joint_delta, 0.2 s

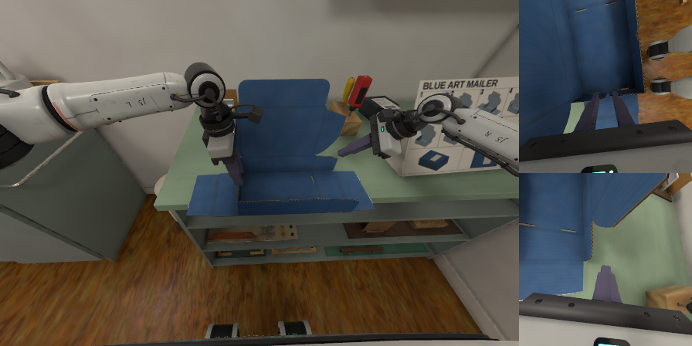R joints 73 60 -72 81 -83 60 -68, 610 -311 55, 40 40 -82, 91 -18 36, 0. L joints 94 25 -91 91 -86 82 -24, 491 49 79, 6 -14 -99, -100 0 -6, 32. Torso joints 305. Base. Head -2 47. Camera 149 -2 453, 68 -2 -73, -3 -100 0

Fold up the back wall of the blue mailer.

R500499500498500500499501 L500500482509491484508493 B500500500 E500500
